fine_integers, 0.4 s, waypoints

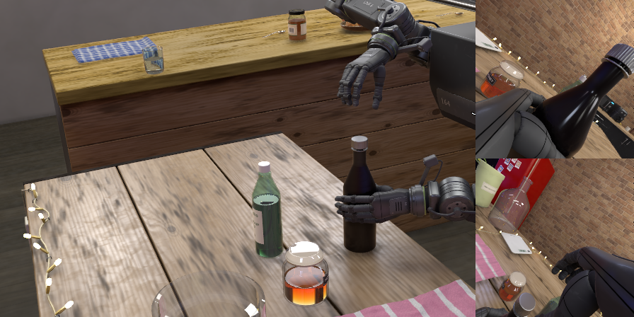R 515 172 317, 29 25 -92, 89 29 36, 60, tips 12 3 104, 18 75 105, 3 76 105, -10 76 102, -23 77 91. L 545 181 124, 34 -93 -11, -94 -34 0, 81, tips 12 12 103, 18 -89 104, 4 -90 105, -11 -89 102, -24 -89 85. Camera 1202 1272 761, -32 -86 -39, -92 37 -7
51522,17209,31745,17179,24417,5741,5952,1235,339,10404,1804,7513,10516,279,7588,10498,-1036,7556,10242,-2315,7676,9111,54494,18093,12370,15535,-10890,13981,8060,1177,1184,10261,1794,-8885,10424,394,-8971,10508,-1051,-8946,10206,-2369,-8905,8500

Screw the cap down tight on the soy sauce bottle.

51169,16903,32086,17074,24249,6346,5971,1240,331,10403,1800,7525,10514,282,7606,10500,-1032,7574,10241,-2318,7747,9121,54403,18745,12515,15545,-10885,13982,8060,1288,1003,10365,1819,-8932,10406,402,-8998,10500,-1023,-8912,10194,-2382,-8880,8547
